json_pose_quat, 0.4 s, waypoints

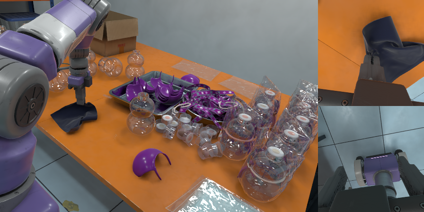R 492 31 934, 0 0 -100, 0 -100 0, 94. L -337 564 786, 0 1 -100, 47 -88 0, 3. Camera 392 72 1290, -49 71 -50, 78 62 12
{"right": {"position": [0.492, 0.031, 0.934], "rotation": [0.000, -1.000, 0.000, 0.000], "gripper": 0.094}, "left": {"position": [-0.337, 0.564, 0.786], "rotation": [0.002, -0.970, -0.244, -0.002], "gripper": 0.003}}

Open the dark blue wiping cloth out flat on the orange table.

{"left": {"position": [-0.342, 0.576, 0.780], "rotation": [0.002, -0.927, -0.376, -0.001], "gripper": 0.000}}
